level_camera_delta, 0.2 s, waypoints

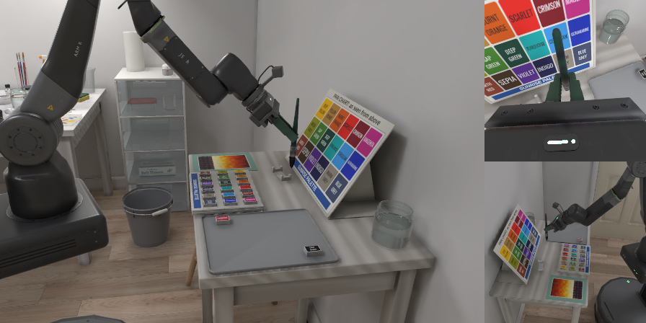R 135 314 931, 72 68 -8, -12 1 -99, 13. Base. Camera 1292, 1 39 92, 100 -2 0

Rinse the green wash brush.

R536492460500505500495 B500500500
